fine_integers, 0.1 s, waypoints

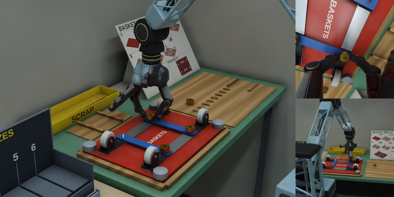R 743 -53 59, 0 0 -100, 91 42 0, 26, tips 0 -26 177, 30 124 158, 0 24 179, -30 125 157. Base. Camera -117 961 695, 60 -69 -40, -76 -66 1
74300,-5325,5942,16862,26481,-7,2599,0,-2562,17662,3034,12404,15765,0,2366,17889,-3034,12482,15683,0,0,0

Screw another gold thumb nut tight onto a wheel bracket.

74328,-5296,5910,17214,26255,-9,794,0,687,16112,3034,11486,16482,0,-2321,15210,-3034,11782,16283,-11,0,2
